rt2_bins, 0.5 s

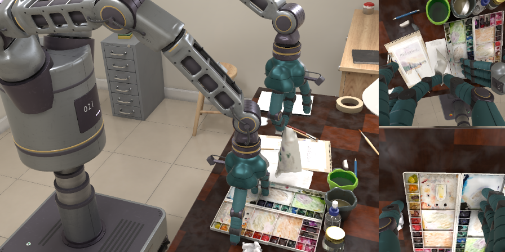R 811 -157 26, 0 1 -100, 0 100 1, 202, tips 0 -120 232, 37 117 234, 0 117 235, -37 117 235. L 871 71 235, 0 0 -100, -21 -98 0, 0, tips 0 18 232, 37 -124 232, 0 -10 235, -37 -124 232. Camera 1090 -1214 1017, -34 78 -52, 93 36 -5

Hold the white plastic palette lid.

0 128 128 128 128 128 128 0 128 128 128 128 128 128 128 127 128 128 128 128 129 130 138 128 128 128 255 128 128 128 128 128 128 128 128 128 128 128 128
